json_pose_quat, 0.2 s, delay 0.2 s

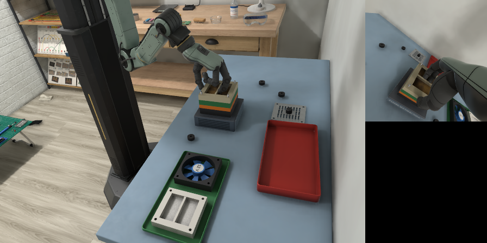R 486 -60 133, 1 0 -100, 99 14 1, 54, tips 19 19 148, 30 93 150, 8 92 149, -13 48 79. Camera 876 -818 623, -46 66 -60, 86 50 -12
{"arm": {"position": [0.486, -0.060, 0.133], "rotation": [0.002, 0.657, 0.754, 0.002], "gripper": 0.054, "thumb": [0.019, 0.019, 0.148], "index": [0.030, 0.093, 0.150], "middle": [0.008, 0.092, 0.149], "ring": [-0.013, 0.048, 0.079]}}

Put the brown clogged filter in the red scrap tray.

{"arm": {"position": [0.486, -0.060, 0.150], "rotation": [-0.001, 0.657, 0.754, -0.002], "gripper": 0.038, "thumb": [0.022, 0.051, 0.141], "index": [0.029, 0.078, 0.147], "middle": [0.008, 0.074, 0.145], "ring": [-0.013, 0.048, 0.073]}}
